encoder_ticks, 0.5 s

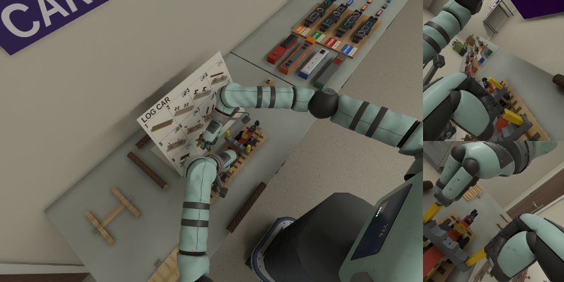R joints 82 20 -57 47 132 -76 -39, 581 51 990, -1 18 -98, -1 98 18, 0, tips 18 37 67, 14 43 105, 5 37 63. L joints 62 45 -47 94 120 -75 -19, 484 52 990, 1 -17 -99, -1 99 -17, 0, tips 18 -37 67, 15 -37 103, 5 -37 62. Torso joints 273. Base. Camera 301 310 1711, 36 -34 -87, -74 -67 -4
2978,2279,1397,2580,3553,1186,1604,0,18,37,67,14,43,105,5,37,63,2748,2557,1519,3116,3414,1193,1830,0,18,-37,67,15,-37,103,5,-37,62,273,0,0,2048

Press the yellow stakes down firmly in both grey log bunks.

2978,2273,1396,2573,3550,1187,1601,0,18,37,67,14,41,105,6,36,63,2747,2553,1516,3115,3409,1194,1831,0,18,-37,68,16,-31,99,5,-37,62,273,0,0,2048
